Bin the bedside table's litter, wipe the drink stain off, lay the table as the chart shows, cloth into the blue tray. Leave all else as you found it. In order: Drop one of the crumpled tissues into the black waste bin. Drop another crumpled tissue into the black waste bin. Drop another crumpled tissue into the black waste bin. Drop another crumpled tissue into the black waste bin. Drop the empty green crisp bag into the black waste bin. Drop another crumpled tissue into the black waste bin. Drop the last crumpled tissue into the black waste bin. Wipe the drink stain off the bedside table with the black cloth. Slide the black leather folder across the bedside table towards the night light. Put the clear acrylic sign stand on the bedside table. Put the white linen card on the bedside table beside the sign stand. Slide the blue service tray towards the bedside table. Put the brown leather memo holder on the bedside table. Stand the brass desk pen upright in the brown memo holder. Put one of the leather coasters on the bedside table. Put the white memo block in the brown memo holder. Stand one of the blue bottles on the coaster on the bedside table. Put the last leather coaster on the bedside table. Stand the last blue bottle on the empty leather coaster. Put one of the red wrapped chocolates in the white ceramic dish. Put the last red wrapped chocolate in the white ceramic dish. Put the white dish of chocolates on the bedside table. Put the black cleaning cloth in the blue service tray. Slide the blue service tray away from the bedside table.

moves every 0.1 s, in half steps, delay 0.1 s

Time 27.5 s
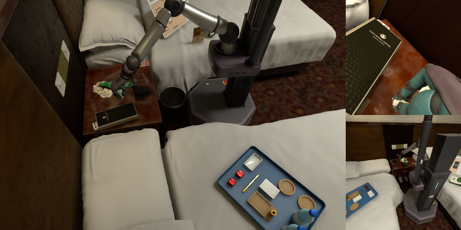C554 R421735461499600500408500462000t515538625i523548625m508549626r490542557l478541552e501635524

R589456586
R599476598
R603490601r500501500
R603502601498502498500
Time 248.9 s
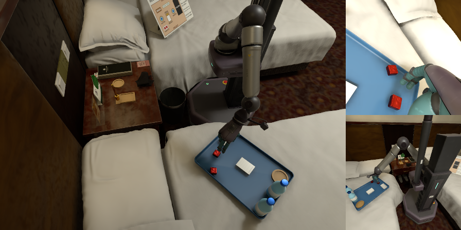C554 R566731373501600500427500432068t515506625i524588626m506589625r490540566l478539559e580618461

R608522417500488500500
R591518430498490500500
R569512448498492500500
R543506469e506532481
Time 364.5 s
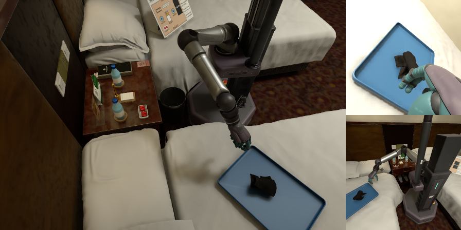C554 R575724375500600500566500425050t515514624i523579625m506579625r490540566l478539559e516650470

done
